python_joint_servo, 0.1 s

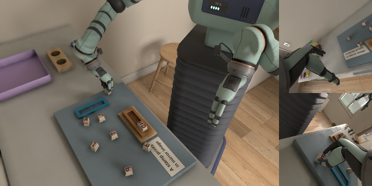R joints 3 59 -18 91 118 -79 -60, 333 -369 54, 0 0 -100, 15 99 0, 8, tips 13 23 104, 14 51 105, 5 36 60. L joints 47 37 -46 132 83 -139 125, 392 98 260, 0 0 -100, -100 0 0, 81, tips 13 10 103, 18 -89 104, 3 -90 105. Torso joints 356. Base. Camera 843 122 735, -59 -37 -71, -53 85 0
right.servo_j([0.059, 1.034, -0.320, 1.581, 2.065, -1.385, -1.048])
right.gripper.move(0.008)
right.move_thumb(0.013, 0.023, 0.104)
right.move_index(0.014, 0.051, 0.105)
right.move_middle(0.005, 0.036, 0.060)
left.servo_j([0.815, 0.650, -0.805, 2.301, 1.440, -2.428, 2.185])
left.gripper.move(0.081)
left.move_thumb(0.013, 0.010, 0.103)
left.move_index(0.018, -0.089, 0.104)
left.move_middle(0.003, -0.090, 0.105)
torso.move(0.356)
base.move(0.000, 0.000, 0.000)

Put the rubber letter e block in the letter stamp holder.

right.servo_j([0.137, 1.048, -0.369, 1.617, 2.107, -1.470, -1.026])
right.gripper.move(0.000)
right.move_thumb(0.015, 0.039, 0.100)
right.move_index(0.016, 0.036, 0.099)
right.move_middle(0.005, 0.036, 0.058)
left.servo_j([0.814, 0.651, -0.803, 2.300, 1.438, -2.425, 2.180])
